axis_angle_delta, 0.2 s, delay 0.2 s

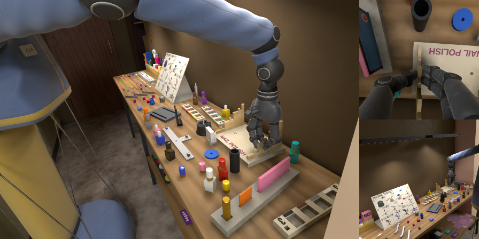R 952 -353 883, -1 3 -100, -28 96 3, 2, tips 0 -12 175, 15 12 178, -15 12 178. Base. Camera 639 -932 1323, 5 89 -45, 98 -12 -13

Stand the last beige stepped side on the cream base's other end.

position: -0.1 -0.1 -1.6; rotation: -0.48 -0.14 0.86 0.1; gripper: 0.0; thumb: 0.0 2.5 -1.3; index: 0.0 -2.2 -1.0; middle: 0.0 -2.0 -0.9
base: 0.0 0.0 0.0
